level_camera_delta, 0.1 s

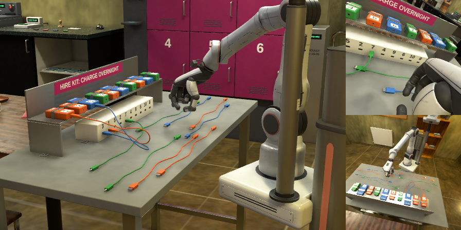R 35 516 1844, -14 98 -12, -67 -1 75, 10, tips 24 44 155, 25 89 156, 9 61 105, -14 57 94, -30 55 84. Base. Camera 1401, 0 28 96, 100 0 0

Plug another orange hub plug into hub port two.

R519502503500484500501t500500500i500500500m500501499r500500500l500500500 B500500500
